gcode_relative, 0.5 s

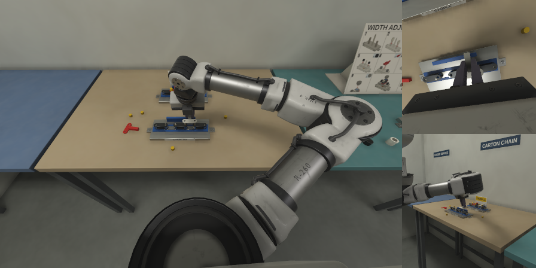R 693 13 68, 30 -2 -96, -6 -100 0, 11. Camera 246 -4 505, 62 -4 -78, -6 -100 0

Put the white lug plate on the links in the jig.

G91 G1 X0.1 Y0.5 Z-4.7 A0.0 B0.0 C0.0 S0.0
